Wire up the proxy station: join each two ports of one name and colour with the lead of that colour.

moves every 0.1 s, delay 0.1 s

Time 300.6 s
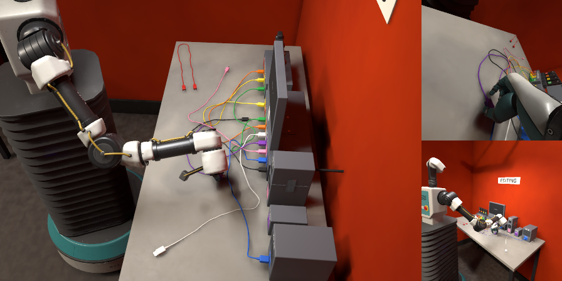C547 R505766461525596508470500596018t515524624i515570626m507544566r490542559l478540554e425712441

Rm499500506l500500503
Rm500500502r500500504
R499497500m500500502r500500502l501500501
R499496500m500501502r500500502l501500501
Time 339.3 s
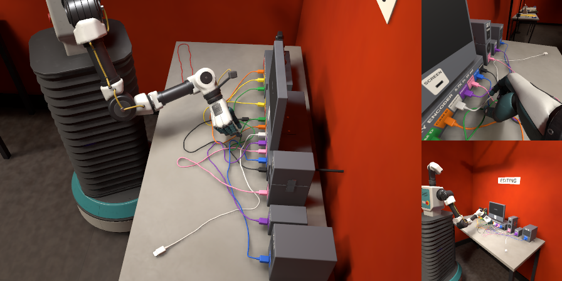C547 R527750502558581502499503400014t515526625i515568625m507543574r490540566l479539560e422729509

R497503559499496501500
R498503553499497500500
R500504545499497500500
R500505535
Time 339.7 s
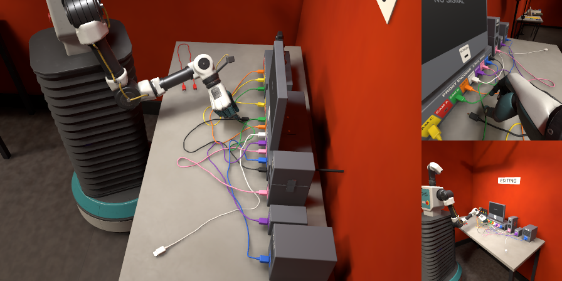C547 R526752525557582503504501400014t515526625i515568625m507543574r490540566l479539560e422735534

R502505523
R503506513
R502504505500499500500
hold
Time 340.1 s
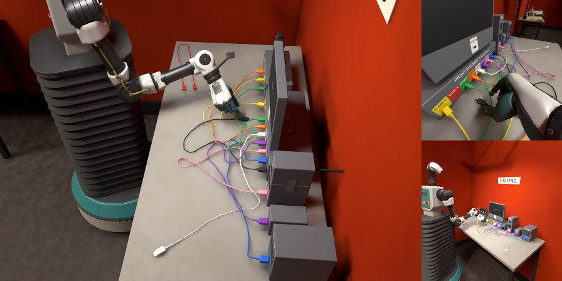C547 R528755533557582503505500400014t515526625i515568625m507543574r490540566l479539560e422736544

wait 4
R499499500
hold
hold
hold
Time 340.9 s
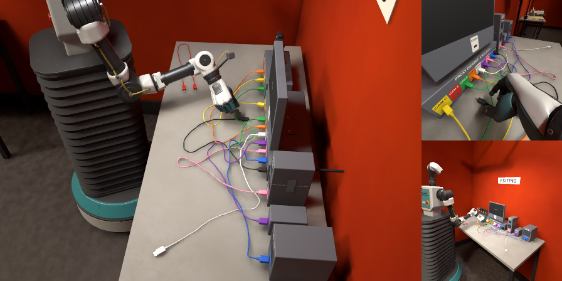C547 R528755533557582504506501400014t515526625i515568625m507543574r490540566l479539560e422736544

R505506499500503500500t500499500
R511513498500507500500
R514518498500508500500
R512519498499507500500
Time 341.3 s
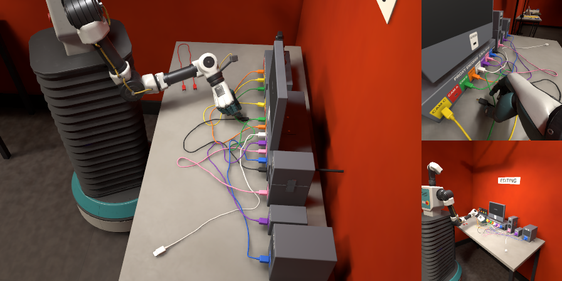C547 R531759532557582501500501400015t515525625i515568625m507543574r490540566l479539560e425735544

R507517499
R503512500500501500500
R500506500
hold
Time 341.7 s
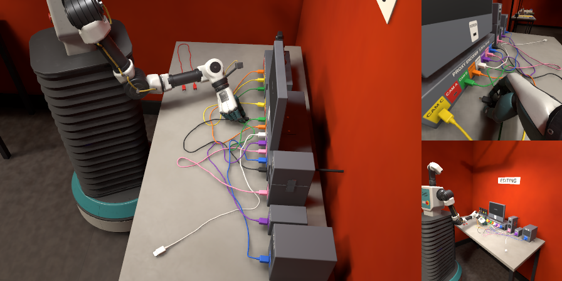C547 R534766532556583498496500400015t515525625i515568625m507543574r490540566l479539560e429733546

hold
R499499501t500506500i500495500
R500500501
Rt500506500i500495500
Rt499505500i500495500
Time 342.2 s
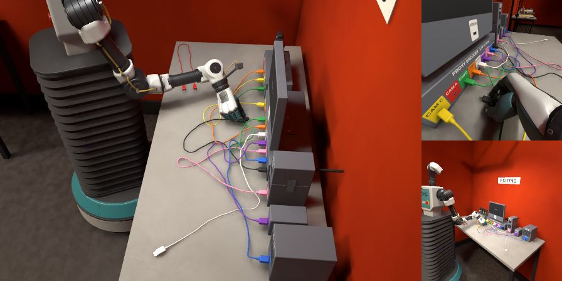C547 R534766532556583498496500400010t516529625i515565625m507543574r490540566l479539560e429733546

Rt499505500i500495500
Rt499506500i501495500
Rt499507499i501494500
Rt499508497i501494498l500500499
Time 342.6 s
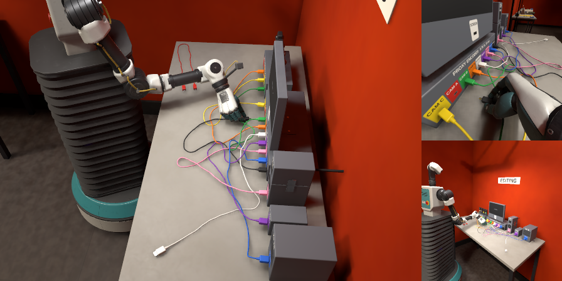C547 R534766532557582498496501400004t516532625i516560626m507543574r490540566l479539560e429733546

R499496500t500513495i502488495m500500497r500500497l500500498
R499492500t501519493i503483493l501500497
R499486500t501515495i502486495m500500497r500500497
R499482501t500509497i501491497m500500497r500500497l501500497
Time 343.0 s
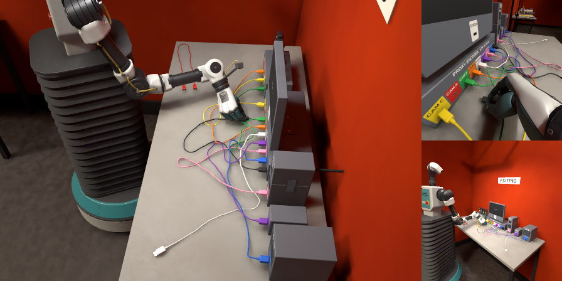C547 R534765532556583498496500400002t516534624i516559625m507543572r490540564l479539558e429733546

R498479501t500507498i501493498m500500497r500500497
R497477501500501500500m500500497r500500497l500500498
R492471502500502500500m500500497r500500497l500500498
R486464503500504500500t501508498m500500497
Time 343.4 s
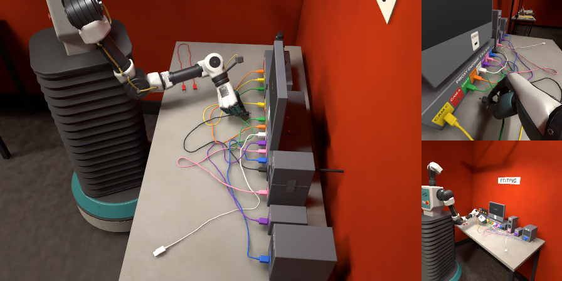C547 R533758532556583498495500400003t516534624i516559626m507544568r491540560l479539555e430733546

R479460504500506500500
R475460504499508500500t501509498i501491497m500501498r499501499l500501499
R475465504499507500500t501511497i501490496m500501498
R478471504500505501500t501512496i502488496r500501499l500501499
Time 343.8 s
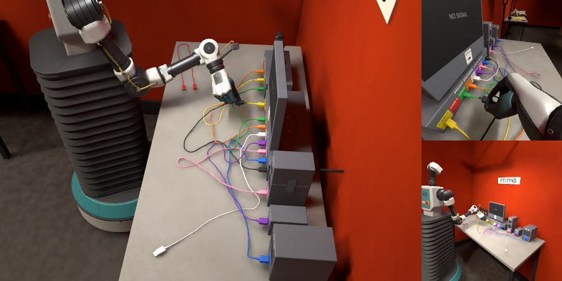C547 R526744533556583493488500401003t516534625i516559626m507544565r490540558l479539553e429733549

R487483502t501514495i502487495m500500498r500501499l500501499
R495492501500501500500t501516495i502485495
R499498500t502517494i503483494r500501499l500501499
Rt501514495i502486495
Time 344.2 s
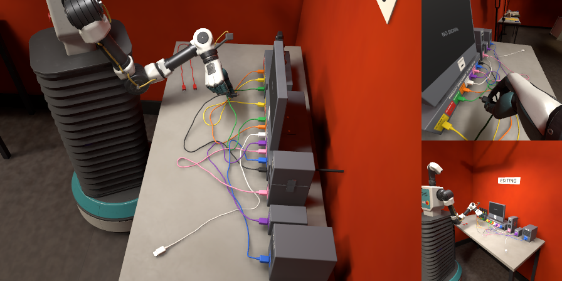C547 R521736534555583491483500401002t516534624i516559625m507545563r490541557l478541552e428733552

Rt500509497i501491497m500501500r500501499l500501499
Rt501507498i501493497r499501499
Rm500500501 B499498500
Rr500501500l501500500 B497493501
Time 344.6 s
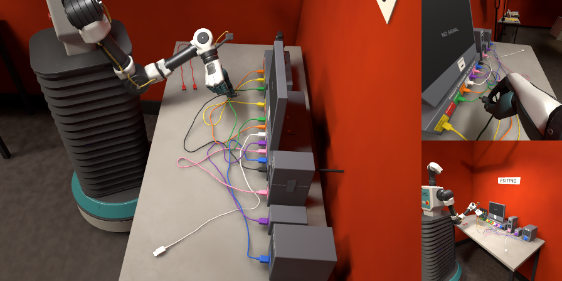C547 R521736533555583491483500401003t516534624i516559625m507545562r490542556l478542551e428733552

Rt500508498 B495487503
B494482504
B492476505
B490471505
